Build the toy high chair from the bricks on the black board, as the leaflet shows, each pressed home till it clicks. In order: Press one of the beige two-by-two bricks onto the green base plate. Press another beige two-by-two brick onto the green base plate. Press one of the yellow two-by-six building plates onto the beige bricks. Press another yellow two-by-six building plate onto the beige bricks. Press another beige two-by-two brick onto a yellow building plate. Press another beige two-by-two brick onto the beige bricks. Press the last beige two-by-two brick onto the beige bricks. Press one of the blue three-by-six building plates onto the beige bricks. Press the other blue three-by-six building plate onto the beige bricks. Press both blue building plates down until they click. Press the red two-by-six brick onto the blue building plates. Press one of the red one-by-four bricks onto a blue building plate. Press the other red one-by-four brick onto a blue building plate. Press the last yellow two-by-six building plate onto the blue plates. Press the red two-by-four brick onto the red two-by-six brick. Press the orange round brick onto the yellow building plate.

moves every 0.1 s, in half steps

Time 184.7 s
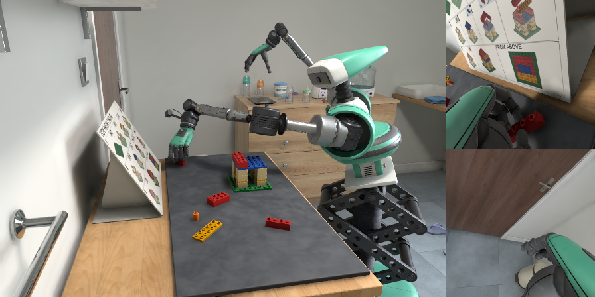C519 R544551701500600500406500533096t515488623i521606624m504606625r487607622l472604602e626559715 L458622567500600499539500592003t518467606i519441609m507456569r491460561l479461555e536575539

L511470506500516502500i502519488m500500497r499500497l500500498
L523456514500532502500
L537448521500550500500m500500497r500499497l500499498e519468437
L544444524500560498500e525468432
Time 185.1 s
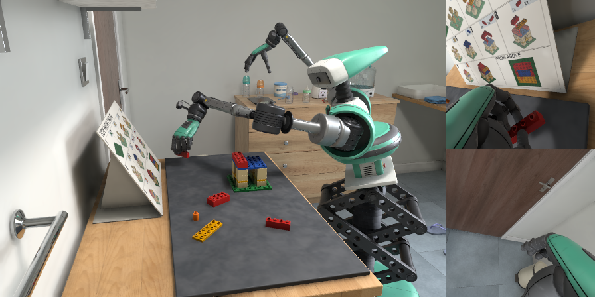C519 R544551701500600500406500533096t515488623i521606624m504606625r487607622l472604602e626559715 L463614570500600499561501579003t518467606i519441609m507456566r490460558l479460553e539570531

L546444525502566498500m500500497r500499498l500499498e529474433
L547448527500566498500e528482437
L547450527500566500500e529486441
L547452527500566500500m500499499r500498499l500499499
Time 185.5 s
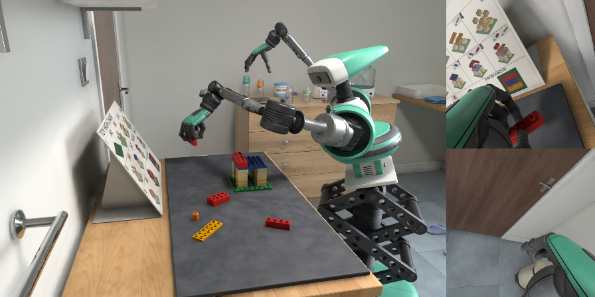C519 R544551701500600500406500533096t515488623i521606624m504606625r487607622l472604602e626559715 L472603575499600499591501542003t518467606i519441609m507456563r490459557l478459551e544566518

L544462524502562500500
L537472521502554498500
L527484513500538498500
L513492505500518500500
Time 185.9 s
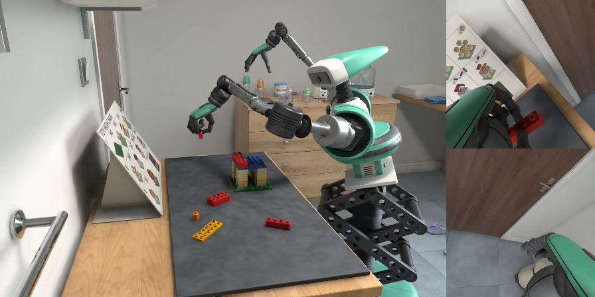C519 R544551701500600500406500533096t515488623i521606624m504606625r487607622l472604602e626559715 L479598579500600499599500510004t518467606i519441609m507455563r490457556l478458551e548566510

hold
L500500500502500500500
hold
B500501503
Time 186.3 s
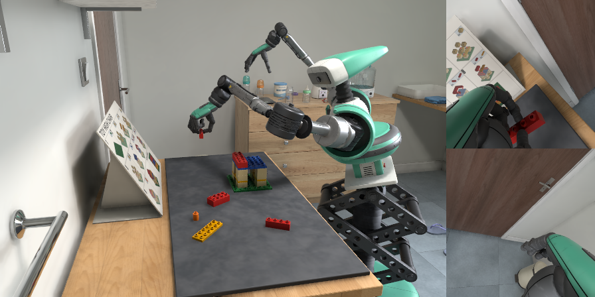C519 R544551701500600500406500533096t515488623i521606624m504606625r487607622l472604602e626559715 L479598579500600500600500509004t518467606i519441609m507455563r490457556l478458551e548567509

B500504513
B499508529
B498512544
B498515557
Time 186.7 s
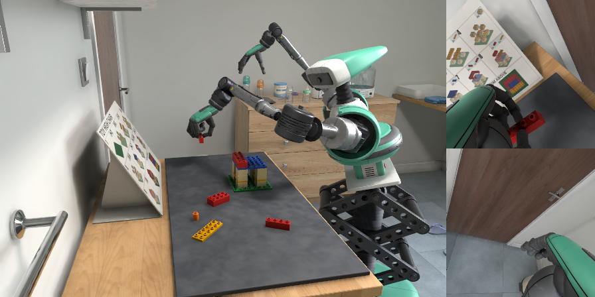C519 R534551688500600500403500524096t515488623i521606624m504606625r487607622l472604602e617559710 L480598560500600500598500519004t518467606i519441609m507455563r490457556l478458551e554567500

B498518566
B497520573
B497521576
B497520577
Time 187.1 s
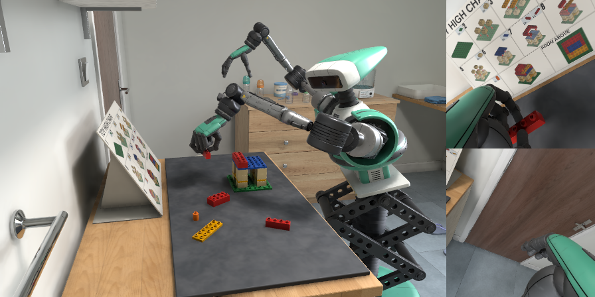C519 R514551654500600500400500504096t515488623i521606624m504606625r487607622l472604602e592559694 L489598518500600500592500539004t518467606i519441609m507455563r490457556l478458551e572567475

B497519574
B497518567
B498516557
L500498502 B498512545
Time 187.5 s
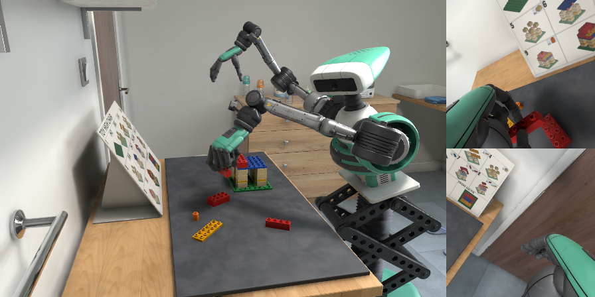C519 R504551621500600500401500486096t515488623i521606624m504606625r487607622l472604602e572559673 L504598483500600500584500555004t518467606i519441609m507455563r490457556l478458551e595567455

B499508531
B500504515
hold
hold
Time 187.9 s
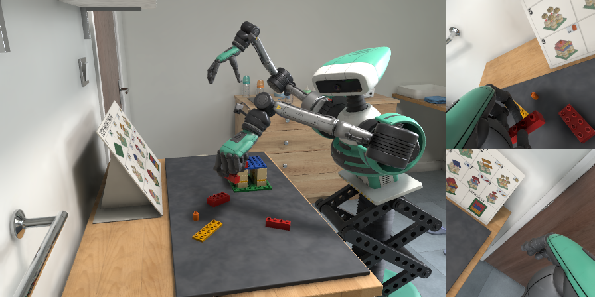C519 R503551614500600500402500482096t515488623i521606624m504606625r487607622l472604602e567559667 L507598476500600500582500558004t518467606i519441609m507455563r490457556l478458551e602567450

hold
hold
hold
hold
